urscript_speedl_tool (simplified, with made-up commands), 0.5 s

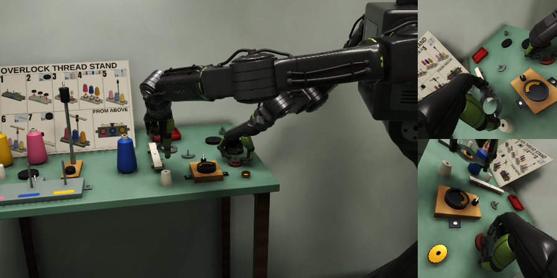R 70 523 1237, -8 100 3, -91 -9 42, 17, tips 17 23 107, 18 65 108, 7 43 72, -10 41 62, -21 39 57. L -121 442 1148, 2 100 1, 13 0 -99, 76, tips 15 -5 125, 23 -100 126, 6 -91 125, -10 -43 56, -22 -42 51. Base. Camera 1332, 0 34 94, 100 1 0

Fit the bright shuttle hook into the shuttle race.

right: speedl(in_tool([0.000, 0.016, -0.039, 0.00, 0.00, 0.00]), a=5)
right: rq_move(227)
right: set_thumb([0.001, 0.012, -0.003])
right: set_index([0.000, 0.000, 0.000])
right: set_middle([0.000, -0.001, 0.002])
right: set_ring([0.000, 0.000, 0.005])
right: set_little([-0.001, 0.000, 0.003])
left: speedl(in_tool([0.000, 0.000, 0.000, 0.00, 0.00, 0.00]), a=5)
left: rq_move(94)
left: set_thumb([0.000, 0.000, 0.000])
left: set_index([0.000, 0.000, 0.000])
left: set_middle([0.000, 0.000, 0.000])
left: set_ring([0.000, 0.000, 0.000])
left: set_little([0.000, 0.000, 0.000])
set_base([0.000, 0.000, 0.000])
